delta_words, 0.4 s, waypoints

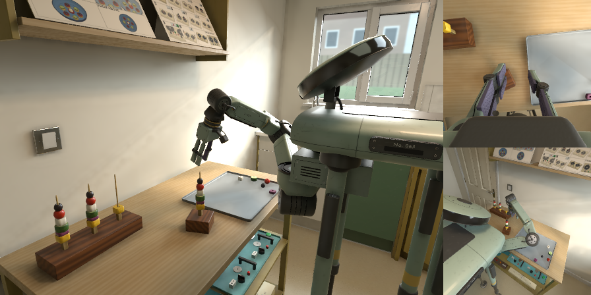R -77 317 997, -28 94 21, 60 0 80, 43. Base. Camera 574, 0 27 96, 100 -1 0

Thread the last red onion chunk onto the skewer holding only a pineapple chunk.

R right 115 down 54 away 76 tipnear 2 cw 3 tipright 2 B500500500
